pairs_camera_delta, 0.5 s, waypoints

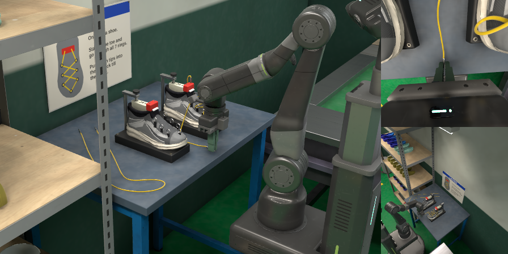R 71 64 1812, -3 90 44, 57 -34 75, 4. Base. Camera 859, 3 -90 -44

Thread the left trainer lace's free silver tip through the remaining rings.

position x=+0 y=+1 z=+0 grip=+10 | base forward=+0 left=+0 turn_left=+0.0
